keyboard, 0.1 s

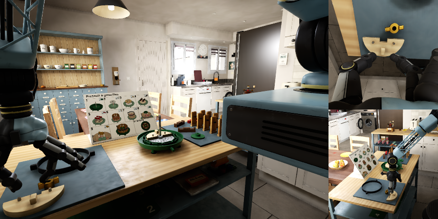R -370 266 406, 0 100 0, 85 0 52, 36, tips 0 -31 176, 30 125 157, 0 29 178, -30 124 157. Camera 360, 0 19 98, 100 2 0

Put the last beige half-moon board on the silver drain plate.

> f2
